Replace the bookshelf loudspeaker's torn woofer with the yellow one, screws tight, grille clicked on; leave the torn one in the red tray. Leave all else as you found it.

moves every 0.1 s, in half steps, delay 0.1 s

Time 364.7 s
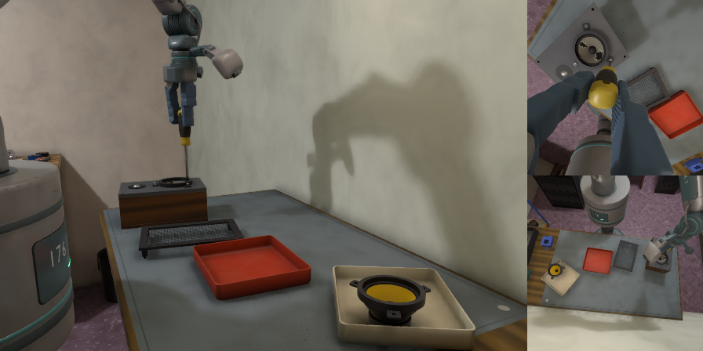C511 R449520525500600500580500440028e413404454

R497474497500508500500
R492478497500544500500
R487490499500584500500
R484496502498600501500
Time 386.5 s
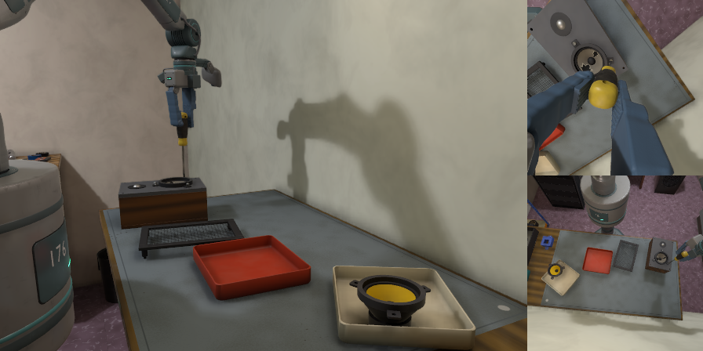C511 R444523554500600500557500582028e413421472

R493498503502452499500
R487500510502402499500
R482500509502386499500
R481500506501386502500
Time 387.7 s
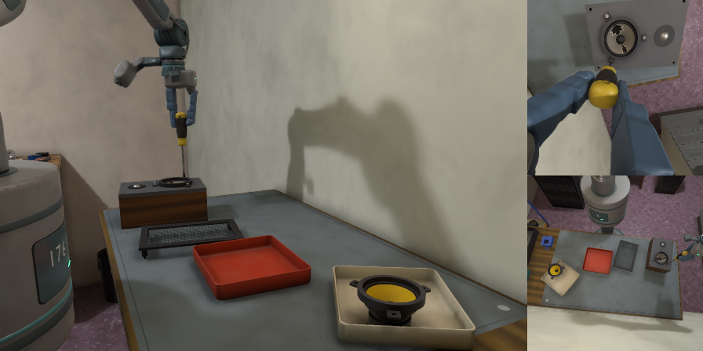C511 R437522554500600502400500497028e409419471

R496498480498388501500
R501498480498386501500
R506498483497386499500
R509498484497388499500
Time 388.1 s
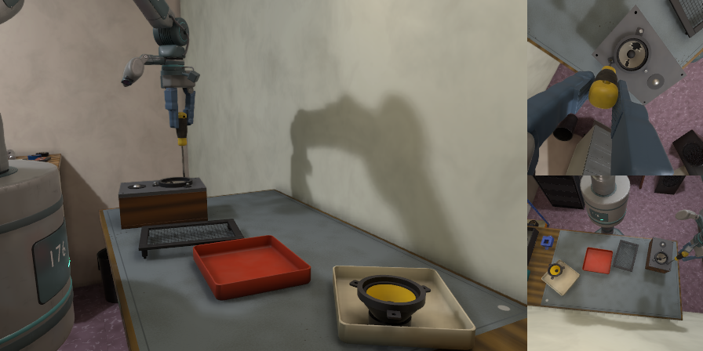C511 R437522551499600502437501422028e409416469

R509498486499388498500
R513498489499386498500
R514498492499386496500
R514498497500386496500
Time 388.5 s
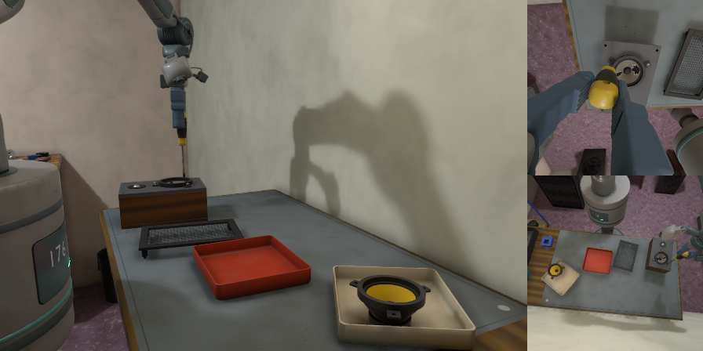C511 R439522549498600501519501402028e411416468

R514498499501386497500
R513496501501394497500
R506488500501436497500
R497482497501486497500
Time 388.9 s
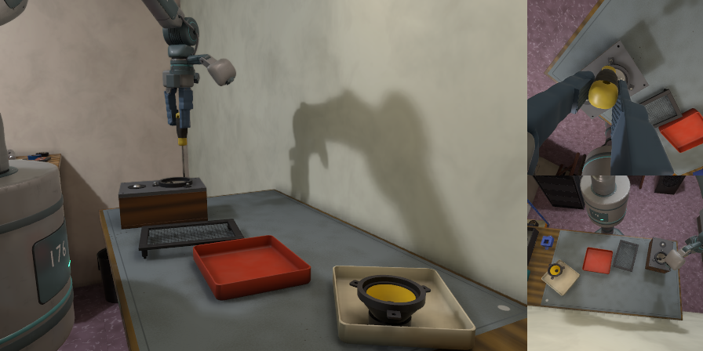C511 R443522549498600500584501445028e413417469

R489484494501546497500
R484492493499594498500
R483496496498612501500
R483498500498614501500
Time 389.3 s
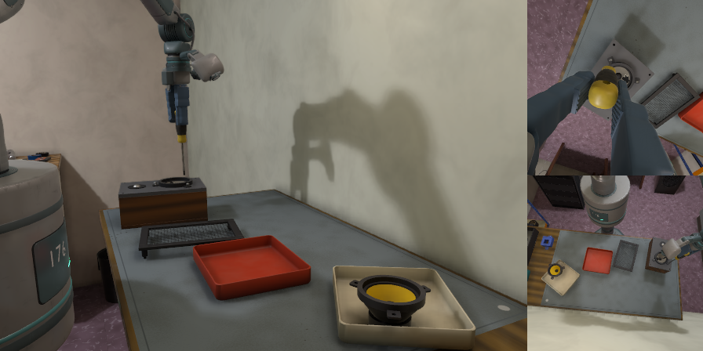C511 R440520548500600500552500414028e411415467

R484498502498614501500
R483498505498614501500
R486498508499614503500
R489498511501614502500
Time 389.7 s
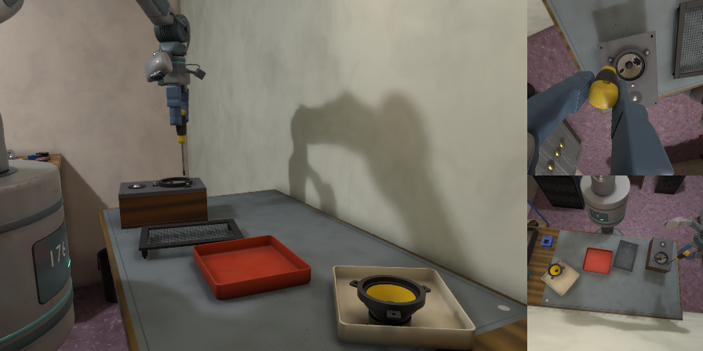C511 R437521550500600500468500405028e410415468

R493496514500616500500
R494496513500616500500
R499496513500614500500
R504496511501614502500
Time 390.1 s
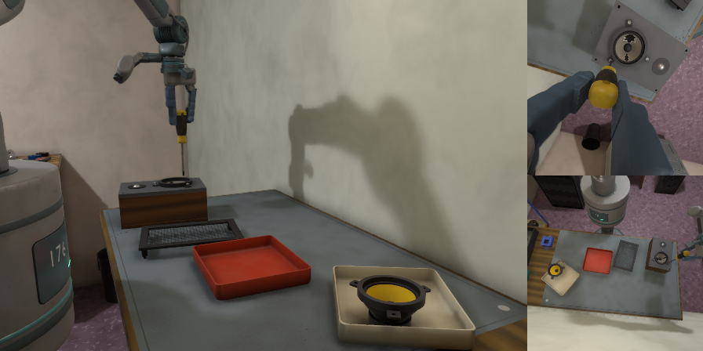C511 R436521553500600500406500465028e409417470

R506498510501616502500
R510498509500616500500
R511498506500614500500
R512496504500614500500
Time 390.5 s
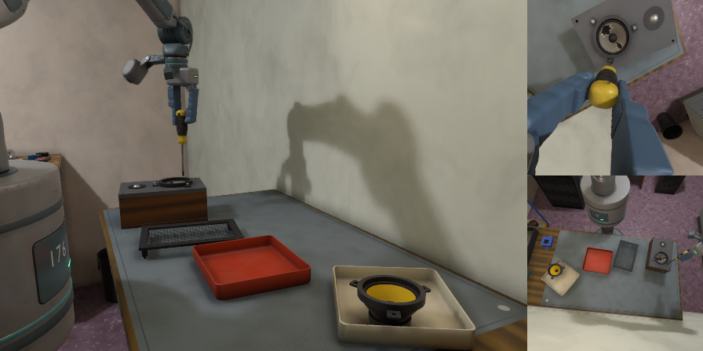C511 R438521556499600500413499550028e410420472

R513496501500614500500
R514496499499616498500
R514498492499616498500
R513498489500614500500
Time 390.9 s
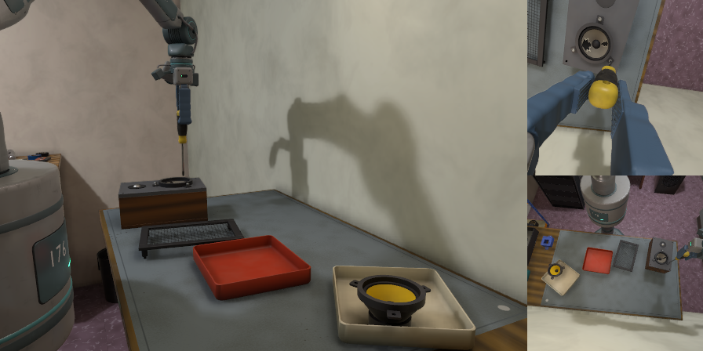C511 R442521556499600500483500599028e412422473

R509496486500614500500
R507496486499606498500
R503502492499558498500
R499510496499510498500
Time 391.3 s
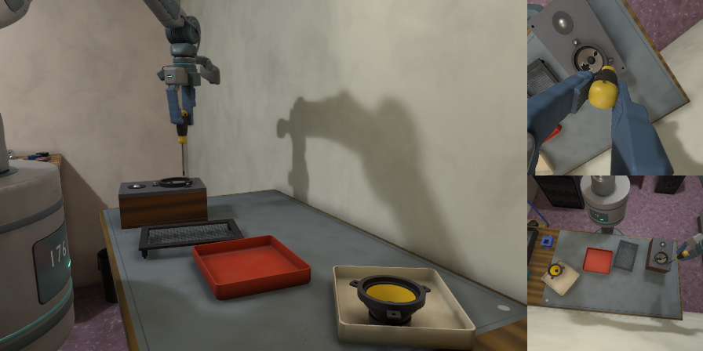C511 R444521554500600501559499581028e413420471

R497508499498494501500
R497500499500496500500
hold
hold
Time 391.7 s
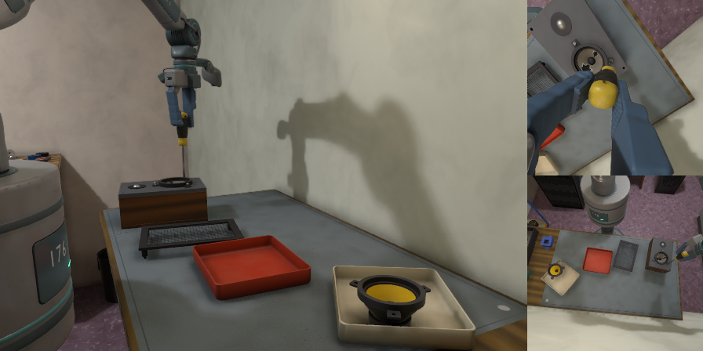C511 R444522554500600500557500582028e413421472

R493500503500452500500
R487500510500404500500
R482500509500386500500
R480500504501386502500
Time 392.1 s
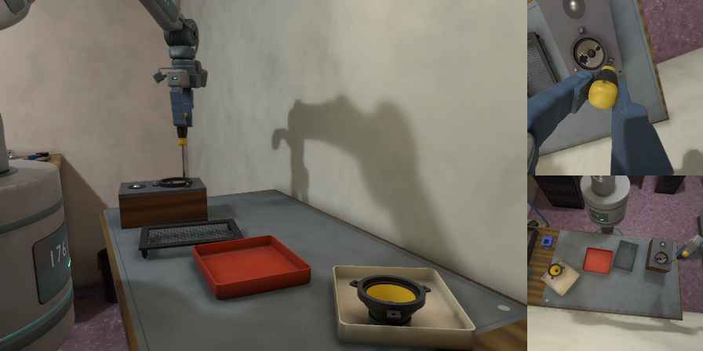C511 R442522556501600500515500599028e412422473

R480500499501386504500
R481500495501386504500
R480500493501386502500
R481500490499386503500
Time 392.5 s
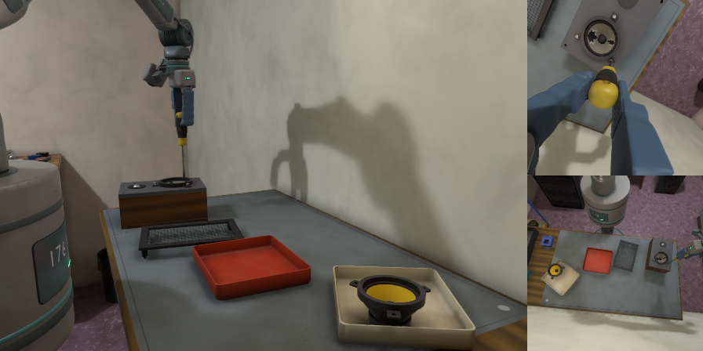C511 R439522556501600501442500582028e411421473

R486500486499384503500
R489500483499386503500
R491498482499386503500
R494500481498386501500
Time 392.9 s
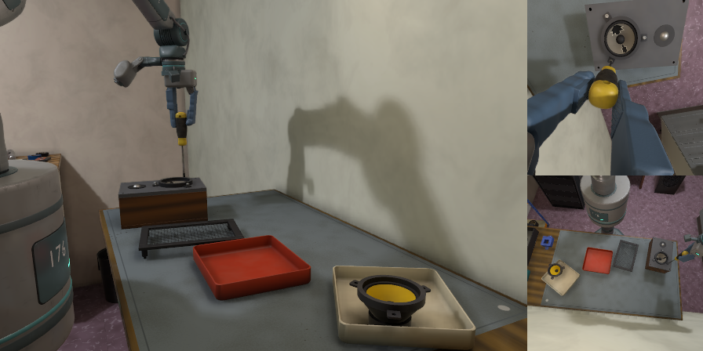C511 R437522554500600502400500498028e409418471

R497498482498388501500
R501498480497388499500
R503498481497386499500
R509498484497386499500
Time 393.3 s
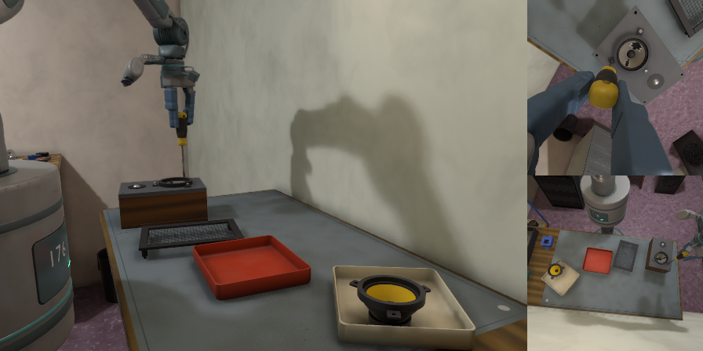C511 R437522551500600502437501422028e409416469

R512498487499386498500
R513498489499388498500
R512498493500388496500
R514498497500386496500
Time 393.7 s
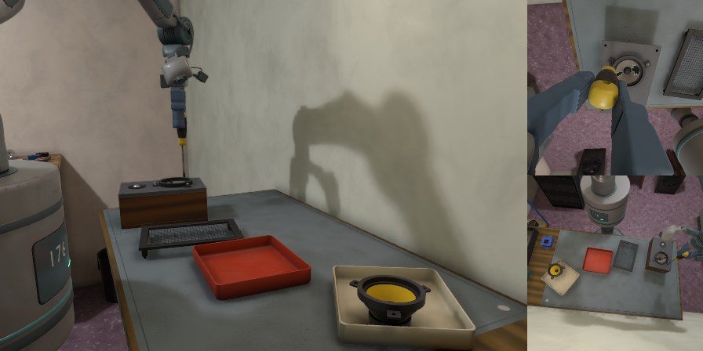C511 R439522549498600501519501402028e411416468

R515498500501386497500
R513498501501396497500
R504490500501436497500
R497482497501486497500
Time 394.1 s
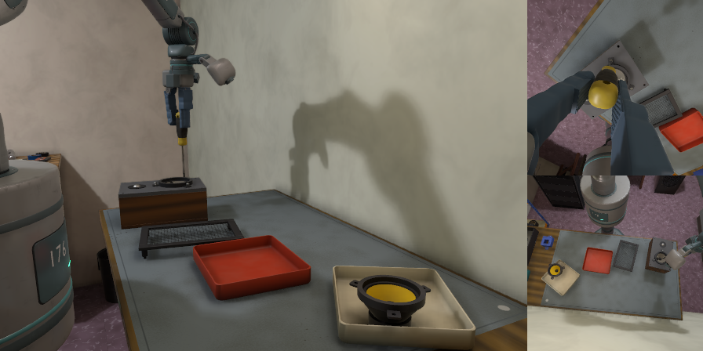C511 R442522549498600500580501440028e412417469

R489482494501546497500
R484492491500594500500
R483498496500612500500
R483498500498614501500
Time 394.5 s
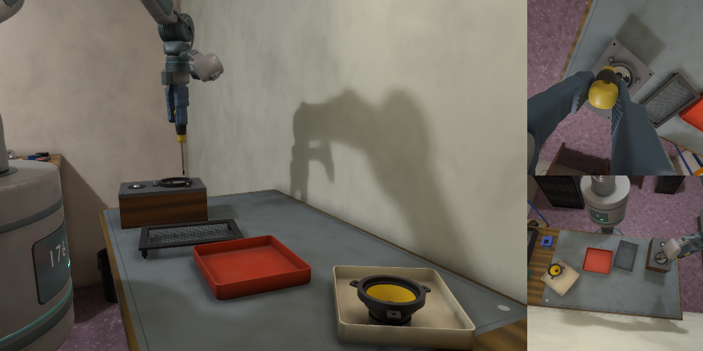C511 R440520548500600501552501414028e411415467

R482496503498614501500
R485496506499614503500
R486498508499614503500
R489498511498614501500
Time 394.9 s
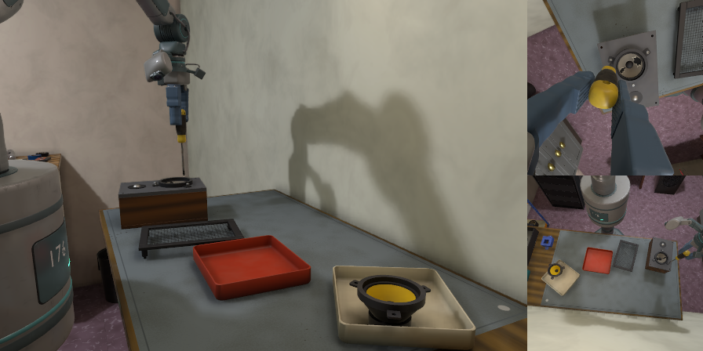C511 R437520550500600500468500405028e409415468

R493498514500616500500
R497496514500616500500
R501496513501614502500
R503498512501614502500
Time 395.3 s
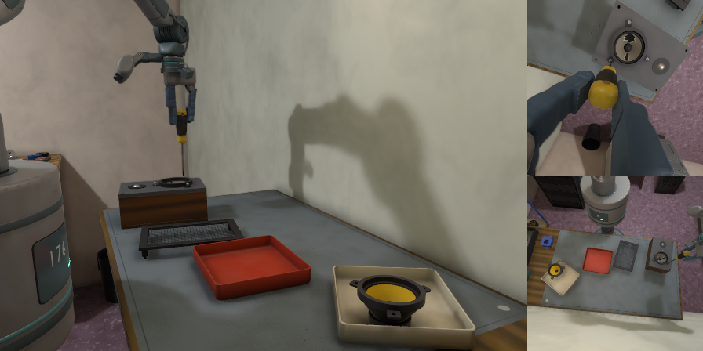C511 R436520553500600500406499465028e409418470

R506498510500616500500
R510496509500616500500
R511496506500614500500
R512498504500614500500
